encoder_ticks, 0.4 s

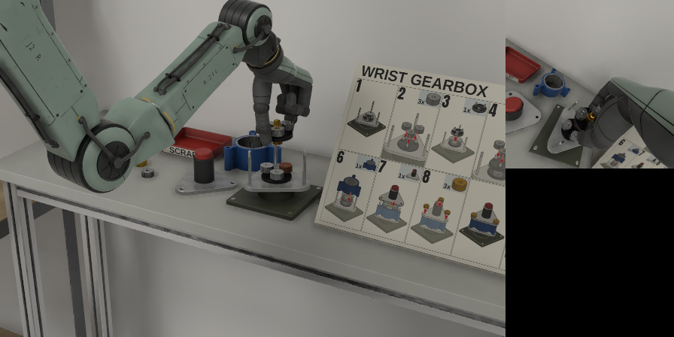R joints 1 21 97 4 -81 -6, 702 25 140, 0 0 -100, 100 10 0, 33, tips 20 19 148, 19 90 150, 8 52 77, -13 50 70. Torso joints 692. Camera -399 -909 708, 68 61 -41, 67 -74 0
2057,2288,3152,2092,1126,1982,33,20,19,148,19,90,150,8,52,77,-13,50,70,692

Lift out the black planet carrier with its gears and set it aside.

2020,2402,2962,1988,1199,2135,18,20,32,147,22,77,148,8,53,76,-13,52,68,693
